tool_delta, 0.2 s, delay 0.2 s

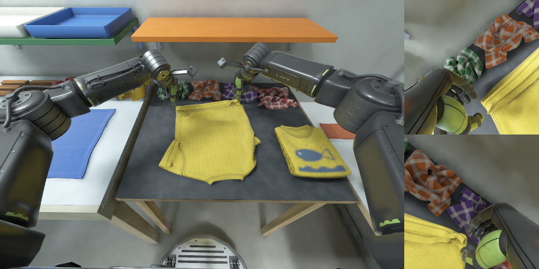R 155 399 588, -1 100 0, 6 0 100, 25, tips 15 27 124, 21 67 125, 4 67 125, -13 66 122, -27 69 109. L -116 400 544, -1 100 0, -1 0 -100, 25, tips 15 -27 124, 21 -66 125, 4 -67 125, -12 -67 121, -28 -69 109. Base. Camera 473, 0 75 66, 100 0 0

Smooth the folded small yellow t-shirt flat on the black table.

R500497498501500498501t500500500i500500500m500500500r500500500l500500500 L501502497500500500500t500500500i500500500m500500500r500501500l500500500 B500500500
